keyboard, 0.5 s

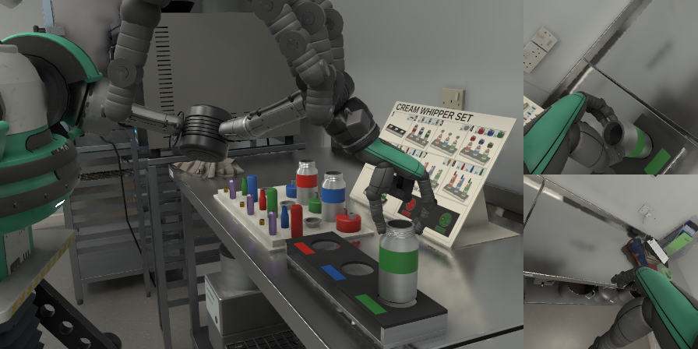R -27 28 287, -1 100 0, 99 1 -13, 96, tips 15 -12 123, 21 106 124, 4 106 125, -13 107 122, -28 104 102. L 198 264 709, 0 100 0, -100 0 -5, 36, tips 15 -21 124, 24 -72 125, 6 -71 125, -10 -43 56, -22 -42 51. Base. Camera 426, -1 25 97, 100 3 0

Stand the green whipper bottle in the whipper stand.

L> d1 f13 x15
